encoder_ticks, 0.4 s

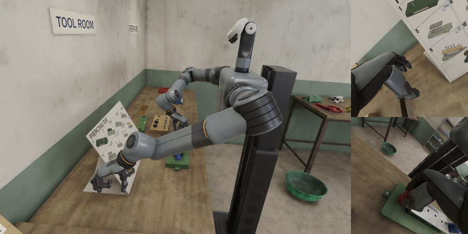R joints 61 63 -75 130 109 -90 -106, 317 -143 80, 0 0 -100, -100 -5 0, 25, tips 17 25 124, 25 65 124, 6 67 124, -14 43 57. L joints 30 105 -62 120 47 -28 62, 520 420 113, 0 0 -100, -100 -4 0, 65, tips 17 -6 123, 27 -87 125, 6 -87 125, -13 -40 66. Torso joints 685. Base. Camera 272 976 633, 6 -92 -38, -99 -9 6
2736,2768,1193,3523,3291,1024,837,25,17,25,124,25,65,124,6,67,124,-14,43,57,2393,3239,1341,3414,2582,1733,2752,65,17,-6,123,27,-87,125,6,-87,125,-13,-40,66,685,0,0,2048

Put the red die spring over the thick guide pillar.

2735,2769,1191,3523,3288,1025,836,28,17,22,124,25,67,124,6,69,124,-13,43,57,2394,3239,1342,3414,2583,1732,2751,65,17,-6,123,27,-87,125,6,-88,124,-13,-40,66,685,0,0,2048
